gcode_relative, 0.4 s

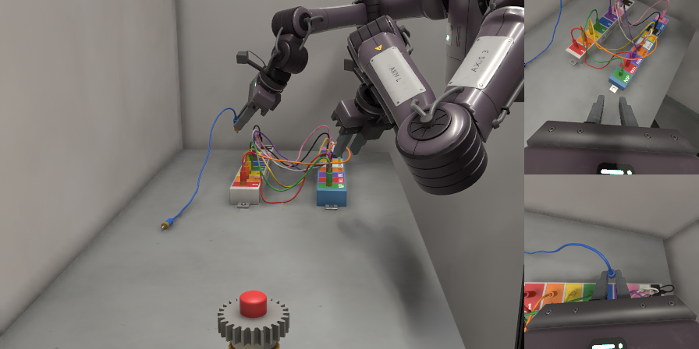R 572 -289 147, 59 -24 -77, 5 -94 34, 13. L 324 -16 151, 30 -54 -79, -87 -49 0, 26. Base. Camera 379 1153 437, 9 -96 -28, -100 -9 -1

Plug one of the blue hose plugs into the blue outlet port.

T1 G91 G1 X-29.9 Y-12.1 Z-25.7 A16.4 B-1.7 C-16.0 S0.0
T2 G91 G1 X-0.2 Y-0.4 Z0.1
